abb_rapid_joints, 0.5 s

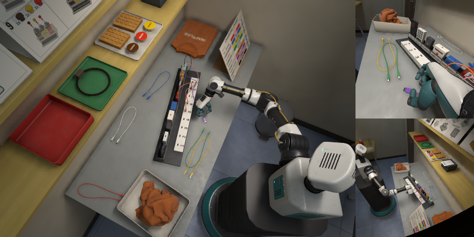R joints 9 64 77 104 -80 -38, 383 -479 61, -25 35 -90, 85 53 -2, 15, tips 17 25 106, 17 69 108, 6 43 75, -10 40 66, -22 39 59. Torso joints 355. Base. Camera 495 220 1352, 4 -45 -89, -99 -12 2
MoveAbsJ [9.0,63.6,77.2,104.0,-80.3,-37.8], vmax, fine, tool0;
g_MoveTo 15.3;
Set_thumb [17.0,25.5,106.3];
Set_index [17.4,68.5,107.6];
Set_middle [6.0,43.0,74.6];
Set_ring [-10.2,40.1,65.6];
Set_little [-21.6,39.1,59.4];
Set_torso [354.9];
Set_base [0.0,0.0,0.0];

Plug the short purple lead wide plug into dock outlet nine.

MoveAbsJ [7.4,64.1,75.7,107.1,-78.3,-39.1], vmax, fine, tool0;
Set_thumb [17.1,25.4,105.9];
Set_index [17.4,68.6,107.6];
Set_middle [6.0,43.1,74.7];
Set_ring [-10.2,40.0,65.6];
Set_little [-21.1,39.6,58.5];
